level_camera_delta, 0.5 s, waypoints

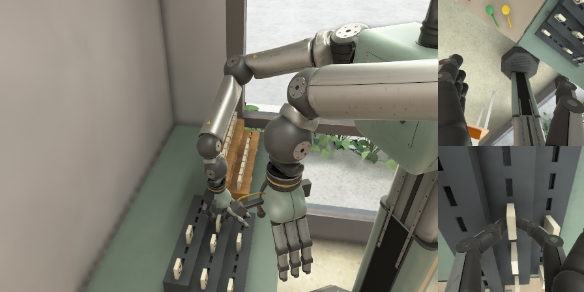R -25 922 857, 0 100 1, 98 0 -19, 9, tips 0 -13 145, 23 102 130, 0 13 147, -23 103 129. L 100 546 455, 0 100 0, -31 0 95, 126, tips 0 76 145, 23 -74 147, 0 -74 147, -23 -74 147. Base. Camera 1796, -1 58 82, 100 2 0

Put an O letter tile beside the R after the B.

R501456506500500500491t500515493i500488509m500477489r500489510 L500500500500500500500 B500500500
